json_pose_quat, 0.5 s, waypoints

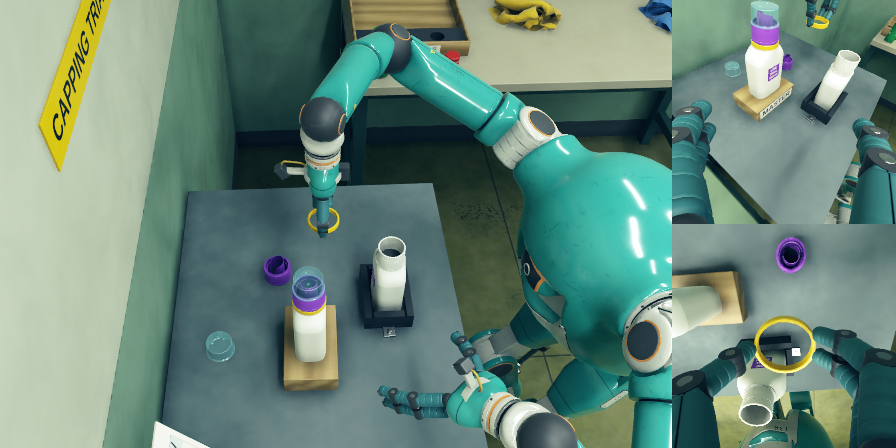R 524 -190 1009, 1 1 -100, -27 -96 -1, 52, tips 0 -35 145, 12 34 146, -12 34 147. L 463 164 1026, 31 -82 -49, -92 -39 7, 126, tips 0 75 145, 12 -74 147, -12 -74 147. Camera 743 582 1939, -20 -61 -76, -96 29 1
{"right": {"position": [0.524, -0.190, 1.009], "rotation": [0.003, -0.990, 0.138, -0.002], "gripper": 0.052, "thumb": [0.000, -0.035, 0.145], "index": [0.012, 0.034, 0.146], "middle": [-0.012, 0.034, 0.147]}, "left": {"position": [0.463, 0.164, 1.026], "rotation": [0.303, 0.729, -0.461, 0.406], "gripper": 0.126, "thumb": [0.000, 0.075, 0.145], "index": [0.012, -0.074, 0.147], "middle": [-0.012, -0.074, 0.147]}}

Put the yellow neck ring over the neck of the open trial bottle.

{"right": {"position": [0.430, -0.118, 1.018], "rotation": [0.003, -0.990, 0.138, 0.007], "gripper": 0.037, "thumb": [0.000, -0.024, 0.143], "index": [0.012, 0.026, 0.145], "middle": [-0.012, 0.025, 0.145]}}
